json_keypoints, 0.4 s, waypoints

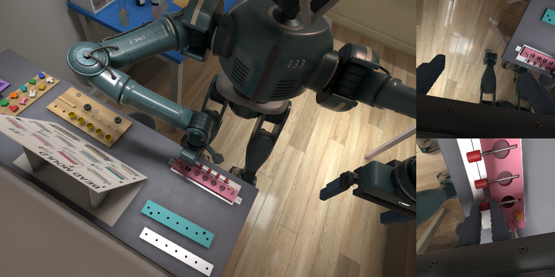R 310 -111 40, 1 0 -100, 99 -13 1, 14. L 416 242 359, 0 1 -100, 0 -100 -1, 110. Base. Camera 635 -37 773, -50 -6 -86, -34 93 13
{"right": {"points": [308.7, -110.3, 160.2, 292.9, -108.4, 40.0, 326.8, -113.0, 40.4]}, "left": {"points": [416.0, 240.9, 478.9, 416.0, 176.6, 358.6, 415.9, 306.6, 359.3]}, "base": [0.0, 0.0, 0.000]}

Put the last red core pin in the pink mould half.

{"right": {"points": [308.5, -110.8, 158.4, 288.1, -107.8, 38.1, 331.9, -113.8, 38.6]}, "left": {"points": [416.4, 241.1, 479.1, 416.4, 176.1, 359.1, 416.3, 306.1, 359.1]}, "base": [-0.4, 0.3, 0.000]}
